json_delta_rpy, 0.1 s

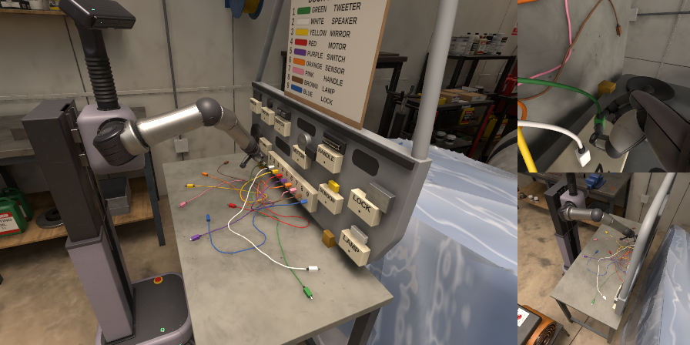R 639 47 103, 68 -14 -72, 2 98 -17, 4, tips 14 27 91, 16 48 93, 5 38 53, -8 36 47. Base. Camera 177 -981 673, 34 81 -48, 93 -37 3

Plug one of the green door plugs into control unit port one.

{"arm": {"position": {"x": 1.9, "y": -0.1, "z": 0.0}, "rotation": {"roll": -0.2, "pitch": 0.2, "yaw": 0.0}, "grip": 0.00}}
